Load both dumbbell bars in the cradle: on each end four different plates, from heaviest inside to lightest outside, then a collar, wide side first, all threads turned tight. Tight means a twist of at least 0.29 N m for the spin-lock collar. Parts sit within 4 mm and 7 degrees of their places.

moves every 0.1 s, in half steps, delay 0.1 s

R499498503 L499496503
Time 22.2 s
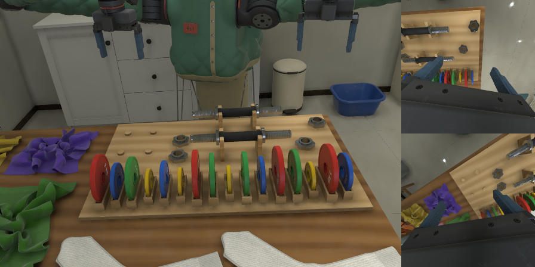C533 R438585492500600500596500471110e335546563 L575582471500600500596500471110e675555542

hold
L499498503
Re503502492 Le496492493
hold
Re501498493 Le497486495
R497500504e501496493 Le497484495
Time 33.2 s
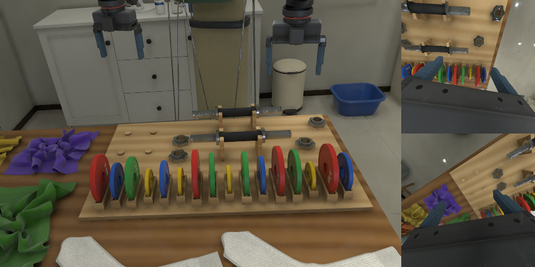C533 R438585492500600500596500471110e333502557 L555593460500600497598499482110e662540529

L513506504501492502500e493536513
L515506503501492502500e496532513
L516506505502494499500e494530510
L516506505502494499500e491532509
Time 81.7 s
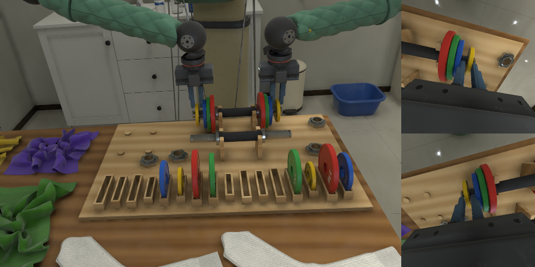C533 R489626490500600500600500498015e374533527 L551628490500600500600500498015e663562547

R487472471500518500500 L511462503500496500500
R480492456500528500523 L521476502500492500516
R474506446500534500500 L538496503500488500500
R472512438500536500511 L554510504500484500514
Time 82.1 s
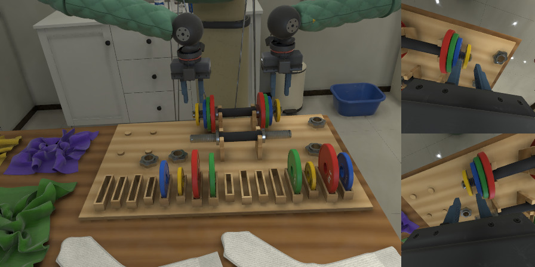C533 R487622484500600500599500487038e373531527 L553622490500600500600500501031e665558547

R471514436500538500500 L565520505500480500500
R472512433500538500511 L574522504498478501513
R471512436498538501500 L575524506500478500500
R471512436498538501511 L574522504499478498510e531440516
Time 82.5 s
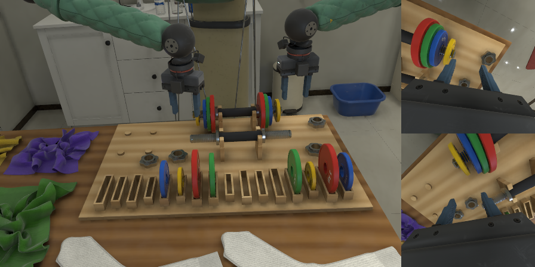C533 R481625470500600501592500461060e373534527 L566626490500600500599500515058e673547553

R472514440497536499500 L565520505499480498500
R474518446499532498500 L556516505500482500504
R482522464500522500500 L540512504500488500500
R490522480498510501500 L527506504500492500500
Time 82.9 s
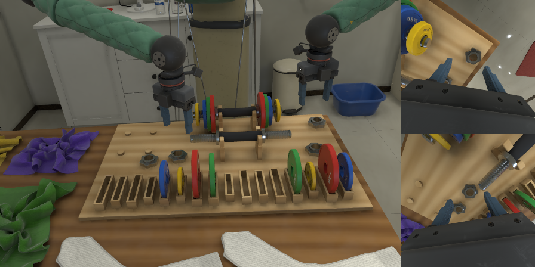C533 R475629456500600501577500437071e376538527 L582631490500600500595500530072e680531557

R496514493 L513500503
hold
R499496503500500500500
hold
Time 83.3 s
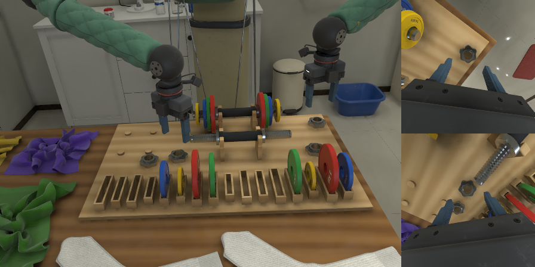C533 R474632455500600500576500435071e377539527 L584632490500600500595500532072e681529557

R498500501 L499500503
R497514504 L499514503
R496530506 L498530505
R496552506 L498552505
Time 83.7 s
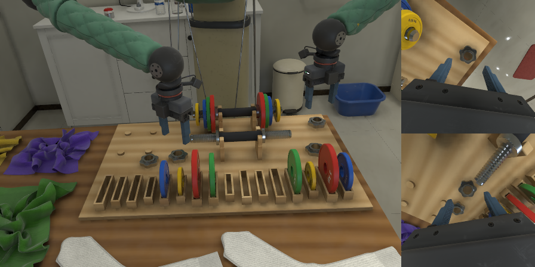C533 R474634455500600500576500435071e377540527 L584634490500600500595500532072e681530557

R497564504 L499564503
R499558503 L499560503
R498540501 L498540501
R498526501 L499526503
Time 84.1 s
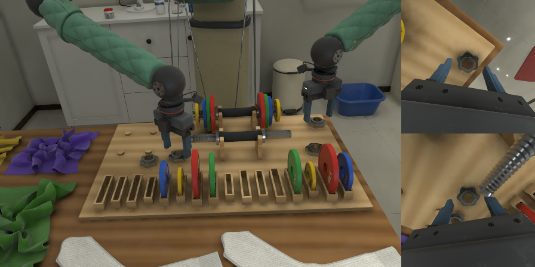C533 R474647455500600500576500435071e380547528 L584648490500600501595500532072e678541559

R499520503497500499469 L497518504499500498468
R500510504 L499508503
R497504504500500500500 L499504503
hold
